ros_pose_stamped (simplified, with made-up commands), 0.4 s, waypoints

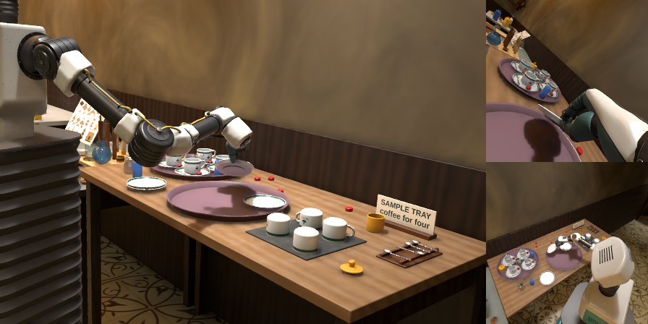R 551 -409 938, 43 25 -87, 75 43 49, 0, tips 14 42 123, 21 53 126, 6 53 126, -10 43 56, -22 42 51. Base. Camera -956 -1320 1320, 85 49 -22, 51 -86 5
pose: {position: {x: 0.5506, y: -0.4095, z: 0.9377}, orientation: {x: 0.485, y: 0.837, z: 0.221, w: 0.127}}
gripper: {position: 0.0000}
thumb: {thumb_x: 0.0144, thumb_y: 0.0423, thumb_z: 0.1234}
index: {index_x: 0.0214, index_y: 0.0527, index_z: 0.1258}
middle: {middle_x: 0.0062, middle_y: 0.0526, middle_z: 0.1257}
ring: {ring_x: -0.0099, ring_y: 0.0428, ring_z: 0.0561}
little: {little_x: -0.0218, little_y: 0.0415, little_z: 0.0509}
base: {forward: 0.0000, left: 0.0000, turn_left: 0.000}

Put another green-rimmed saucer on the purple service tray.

pose: {position: {x: 0.5469, y: -0.4159, z: 0.8828}, orientation: {x: 0.485, y: 0.837, z: 0.221, w: 0.128}}
gripper: {position: 0.0008}
thumb: {thumb_x: 0.0159, thumb_y: 0.0679, thumb_z: 0.1113}
index: {index_x: 0.0192, index_y: 0.0362, index_z: 0.1175}
middle: {middle_x: 0.0050, middle_y: 0.0364, middle_z: 0.1160}
ring: {ring_x: -0.0101, ring_y: 0.0423, ring_z: 0.0559}
little: {little_x: -0.0213, little_y: 0.0411, little_z: 0.0512}
base: {forward: 0.0000, left: -0.0005, turn_left: 0.000}
